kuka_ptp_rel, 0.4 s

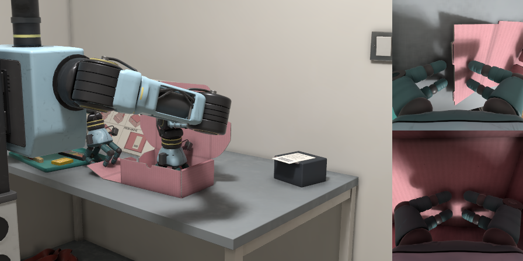R joints 72 23 -93 89 -109 75 -28, 474 -36 -3, 7 6 -100, 12 -99 -6, 17, tips 19 -17 109, 19 17 110, -19 15 108, -19 -17 109. L joints 40 61 -53 102 -101 76 -51, 456 260 6, 3 -26 -96, 11 -96 27, 32, tips 19 24 109, 19 -25 109, -19 -26 110, -19 23 109. Torso joints 647. Base. Camera -595 -1122 485, 72 67 -20, 68 -73 0

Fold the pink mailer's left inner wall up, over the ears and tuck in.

R: GRIP(17.2)
R: SET_middle({middle_x 0.0, middle_y 2.2, middle_z 0.2})
L: PTP_REL {A1 -0.06, A2 -1.17, A3 0.27, A4 0.19, A5 0.64, A6 -0.64, A7 0.66}
L: GRIP(31.5)
